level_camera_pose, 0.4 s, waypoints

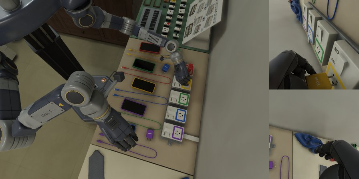R -60 541 62, 0 100 0, 69 0 -72, 96, tips 15 -12 123, 21 106 124, 4 106 125, -13 107 122, -28 104 102. L 292 839 375, 72 66 -21, 28 0 96, 20, tips 15 -22 124, 16 -69 125, 6 -45 63, -10 -43 56, -22 -42 51. Base. Camera 920, -4 93 36, 100 4 0
R485635266500600500569500428096t500500500i500500500m500500500r500500500l500500500 L573710344572566479528500596020t500500500i500500500m500500500r500500500l500500500 B500500500

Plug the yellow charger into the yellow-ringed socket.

L573713344572566479528500596003t506450476i509547473m500501501r500500501l501501500
